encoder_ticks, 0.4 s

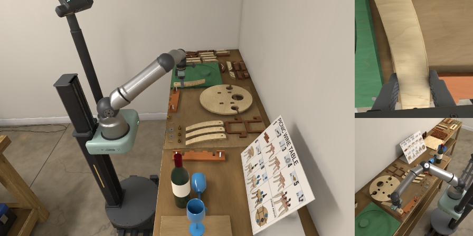R joints -19 61 60 81 -54 69 -96, 410 484 82, 0 1 -100, 1 -100 -1, 41. Torso joints 540. Base. Camera 501 -976 929, -8 78 -62, 100 4 -8
1832,2737,2733,2969,1439,2835,959,41,540,0,0,2048

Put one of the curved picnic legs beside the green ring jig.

1825,2743,2726,2963,1438,2838,959,1,540,0,0,2048
